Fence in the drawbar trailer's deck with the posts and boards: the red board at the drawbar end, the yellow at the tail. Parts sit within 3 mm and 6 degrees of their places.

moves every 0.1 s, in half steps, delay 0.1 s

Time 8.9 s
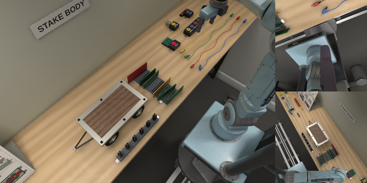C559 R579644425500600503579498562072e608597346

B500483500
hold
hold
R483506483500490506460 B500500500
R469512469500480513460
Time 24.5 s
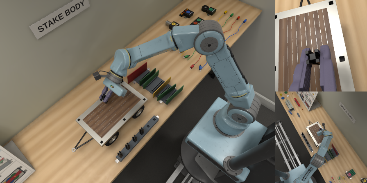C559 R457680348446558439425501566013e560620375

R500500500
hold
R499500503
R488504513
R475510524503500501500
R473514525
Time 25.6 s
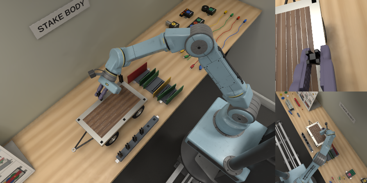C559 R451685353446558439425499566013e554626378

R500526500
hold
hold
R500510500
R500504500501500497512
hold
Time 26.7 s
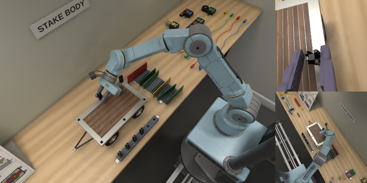C559 R450687353446558439425500566025e553626379

R496490501
R495478504
R495466504
R499454503e511490496
R503438497
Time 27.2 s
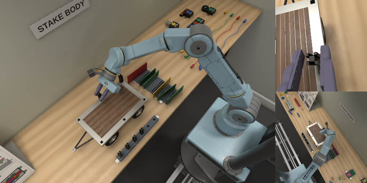C559 R450683354446558439425500566025e554625378

R512426493499500503500
R539446474
R565470458
R583490447
R586500446
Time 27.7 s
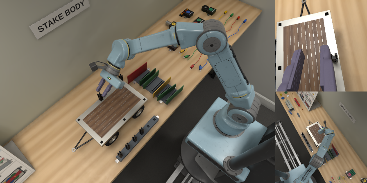C559 R458669349445557439425499566025e563617373

R586510446
R581520448498500501500
R574540453
R569556457
R562570460
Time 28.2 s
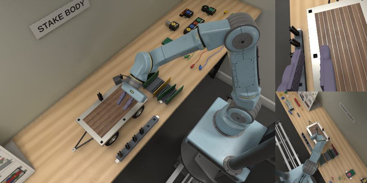C559 R480673335445556439425499567025e580606367

R557576464
R551574470
R547568472497500499500
R536550478
R524536484
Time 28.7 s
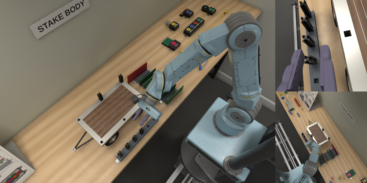C559 R495692326445556438425500567025e580606368

R512516491
hold
hold
R500516494e485510512
R497532486
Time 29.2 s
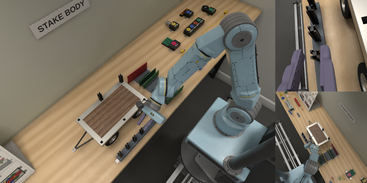C559 R498697324445556438425500567025e578607369

R496542484
R499540485
R499534492
R500524494500498500474
R501514497
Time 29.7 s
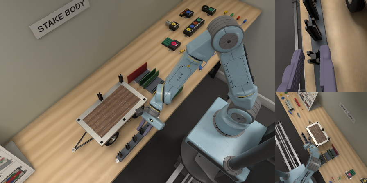C559 R497706320445556438425500567025e570612371

hold
hold
hold
R497480499
R491456499
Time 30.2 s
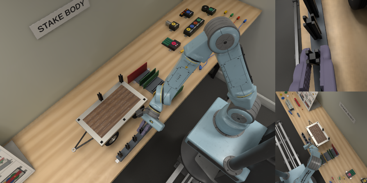C559 R497708320445556438425500566013e568613372

R470434501
R448422503
R438412504
R433412504
R422422504
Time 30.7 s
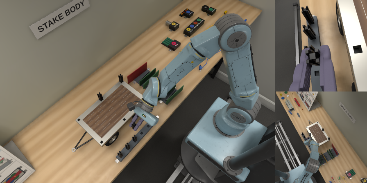C559 R488690320446556438425500566013e575609369

R412440503500502500500
R400464506
R393488504
R387504506
R389508506
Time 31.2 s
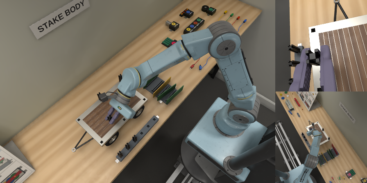C559 R463677321445556438425500566013e564613365

R391512505
R403514504
R424512503
R448508503
R475502501
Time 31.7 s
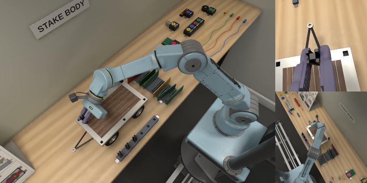C559 R437679323445556438425500566013e544630361

hold
R501500502
hold
hold
hold
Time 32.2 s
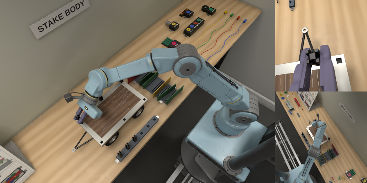C559 R434680323445556438425500567013e541632360

R486506514501498502500
R473510525
R470516528
R480516516
R490522508
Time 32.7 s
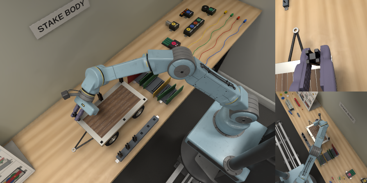C559 R429682327445556438425499566013e537637362

R497524503
R500526500
R500530500
R500526500
hold
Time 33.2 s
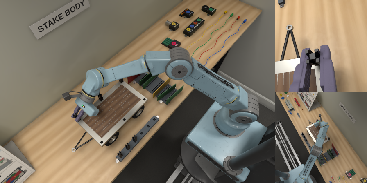C559 R428687328445555438425499566013e536640363

hold
R499510498
R499506498501498497512
R499504498
R499502498
hold
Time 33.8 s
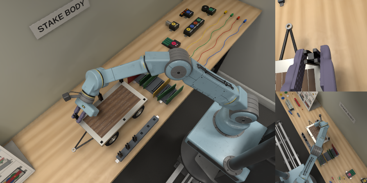C559 R428688328446556437424500565025e535641363

hold
hold
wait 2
R497488503
R494476507
R495464504
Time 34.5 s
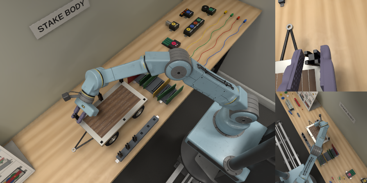C559 R428686328446556437424500565025e535640363

R500454500
R508434499
R520426497
R547446489
R575478482
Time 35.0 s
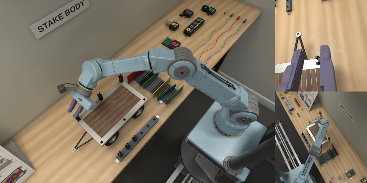C559 R429671328446556437424500565025e538635360

R593494480500502500500
R603498478
R607506477
R607514477501500497500
R600532477e567458509
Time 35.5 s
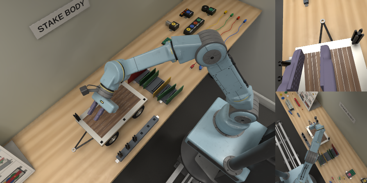C559 R454669323445556438425499566025e559616361

R590548479
R582566484
R579576483
R572578486
R565574486
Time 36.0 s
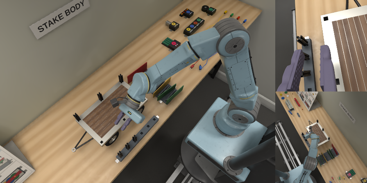C559 R478683318445556438425499566025e572609365

R555560486501500497500
R540542491
R519524495
R506510500
hold
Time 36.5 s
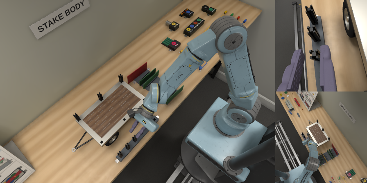C559 R490697315445557439425500566025e571610369

hold
R499514492
R498532484
R498542484
R498542488
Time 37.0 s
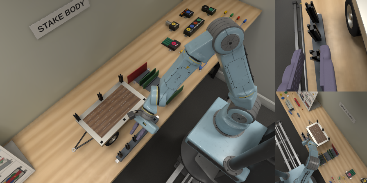C559 R490700313446557439425500566025e568612369

R499534492
R500524494500500500474
R501512497
hold
hold
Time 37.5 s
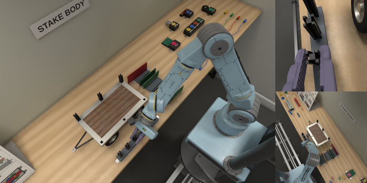C559 R490708311445557439425500566015e562615367

hold
hold
R500484500
R499462498
R494438496
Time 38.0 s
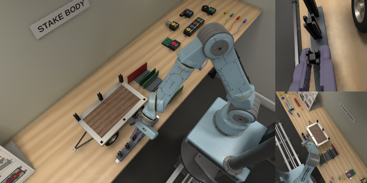C559 R490707311445557439425500566013e563615367

R485424493
R470418488
R454422479
R435444469498500501500
R421462461
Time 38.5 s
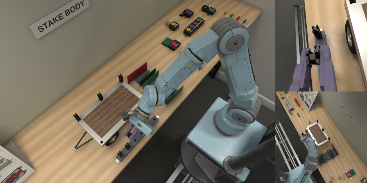C559 R484688308446557439425500566013e571609366

R419476462
R425480464
R443486473
R461492483
R484496491
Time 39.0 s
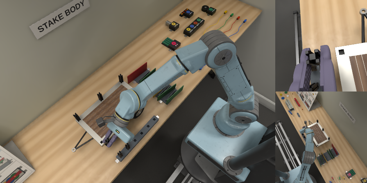C559 R464680299446557438425500566013e560614355

R495498498
hold
hold
R486506514502500499500
R471512526
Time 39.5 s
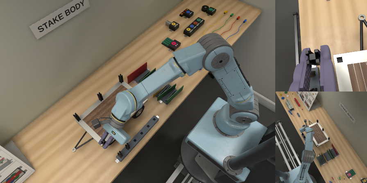C559 R462680298446557438425500566013e559615354

R469516527
R477518519
R487520511502500499500
R495524504
R500526500
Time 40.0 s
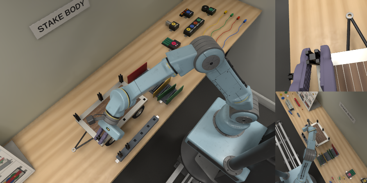C559 R456685303446558439425500566013e554619356

R500530500
R500526500
hold
hold
R500510500
R500506500501500497512
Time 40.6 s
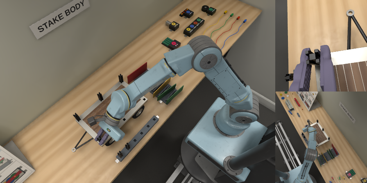C559 R456687303445557439425499566013e552620357

R500504500
R499502498
hold
hold
hold
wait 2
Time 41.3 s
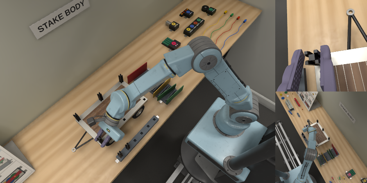C559 R456687303446558439425500566025e552620357

R497488503
R496476506
R495464504
R498454501
R506442500
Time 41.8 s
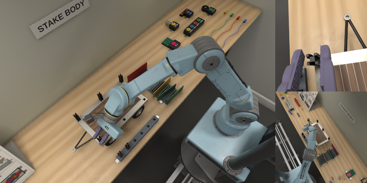C559 R455681304446558439425500566025e554619355

R514442503
R536486504
R559536503
R573568507
R576574508
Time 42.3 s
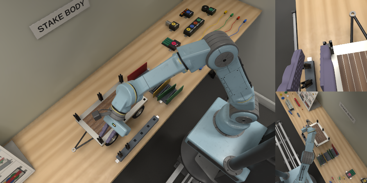C559 R465679305446558439425500566025e562613354

R569570506
R558560506
R549550505e498514550
R537538503e498512533
R522524500e499506513
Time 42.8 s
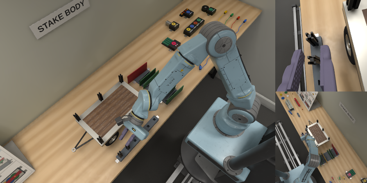C559 R481695306446558439425500566025e564614368

R508510499
hold
hold
R499502498
R499514492
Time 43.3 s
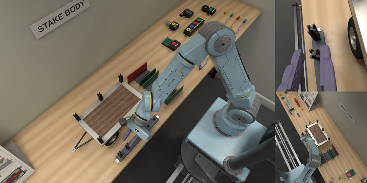C559 R483697306446558439425500566025e564615370

R499530485
R499540485
R498542488
R499534492
R500524494500500500474
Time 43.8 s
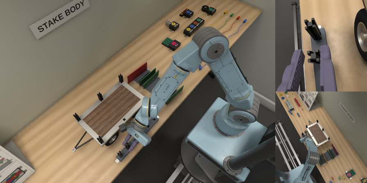C559 R482706303446558439425500566025e559617365

R501512497
R501506497
hold
hold
R500502500
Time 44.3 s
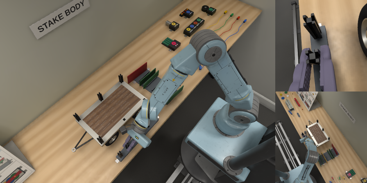C559 R482708302446558439425500566013e557618363

hold
R500498500
R500484500
R500466504
R502450523e531488544
R503442542
R506444549
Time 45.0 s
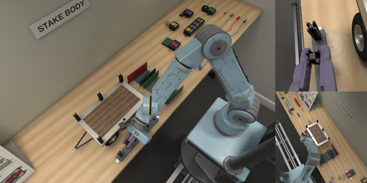C559 R482700306446558439425500566013e561616367

R504448545e547474512
R505452541
R504448545
R504446550
R504456539
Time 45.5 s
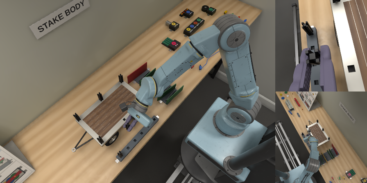C559 R484686318446558439425500566013e574609370

R502468527
R501484515
hold
R500500500
hold
R498500501
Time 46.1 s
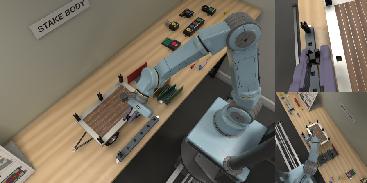C559 R485680323446558439425500566013e580606368

R487504511
R472510521
R469516525
R477518519
R489522511
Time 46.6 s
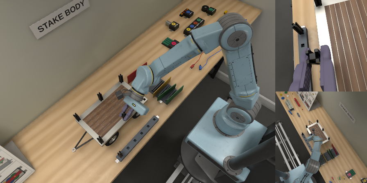C559 R479682328446558439425500566013e575609370

R495524504
R500526500
R500528500
R500522500
R500516500502500499500
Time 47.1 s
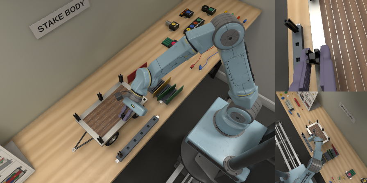C559 R479687328446557439425500566013e572612374

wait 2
R499510498
R499506498502500499512
R500504500
R499502498
hold
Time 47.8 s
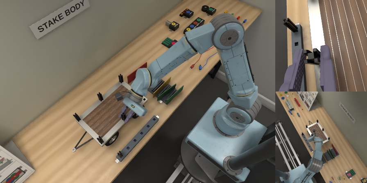C559 R478688329446558439425499566025e572612374

hold
hold
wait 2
R497488503
R494476507
R495466504
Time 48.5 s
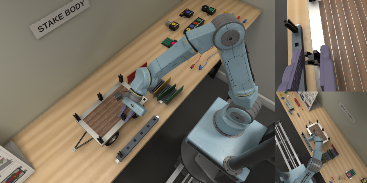C559 R478686329446558439425499566025e572611374

R498456501
R500438494
R498428484
R495446453
R493478424499500498500
